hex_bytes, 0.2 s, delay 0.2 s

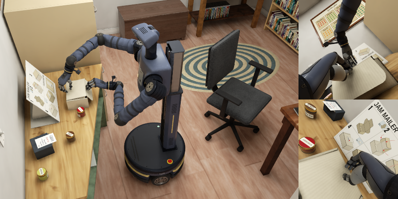R -563 1402 1547, 10 99 10, -72 14 -68, 18, tips 15 30 124, 21 63 126, 4 63 125, -13 64 122, -28 66 110. L -429 1408 1587, -88 47 -11, 47 88 6, 0, tips 16 -47 122, 21 -53 126, 7 -48 124, -13 -51 122, -27 -53 109. Base. Camera 1513, 1 69 72, 100 -1 0

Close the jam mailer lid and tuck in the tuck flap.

800800800800800800CFB800800800800800800800800800800800800800800800800800800800800800FFF7E38838628087A88397F97C881B800800800800800800800800800
